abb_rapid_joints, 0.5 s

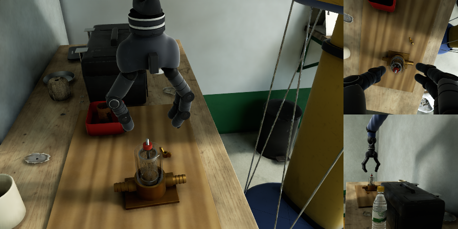R joints 98 13 -115 100 -66 3 9, 711 54 205, 1 0 -100, -98 22 -1, 74, tips 0 -49 176, 15 47 178, -15 48 178. Torso joints 924. Camera 892 491 531, -38 -74 -56, -88 47 -1
MoveAbsJ [98.4,13.1,-114.7,100.3,-66.2,3.5,8.8], vmax, fine, tool0;
g_MoveTo 73.9;
Set_thumb [0.0,-49.1,176.2];
Set_index [15.2,47.1,177.8];
Set_middle [-15.2,47.5,177.6];
Set_torso [923.9];

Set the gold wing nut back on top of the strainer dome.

MoveAbsJ [95.3,17.9,-117.4,109.4,-64.3,-3.6,12.0], vmax, fine, tool0;
g_MoveTo 74.5;
Set_thumb [0.0,-49.8,176.2];
Set_index [15.2,47.9,177.9];
Set_middle [-15.2,47.9,177.7];
